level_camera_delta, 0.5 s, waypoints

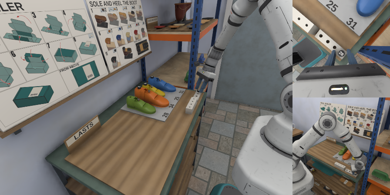R 299 462 844, -33 94 -9, -28 0 96, 36. Base. Camera 501, -3 51 86, 100 7 0

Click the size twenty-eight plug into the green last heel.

R500500500500500500464 B500500500
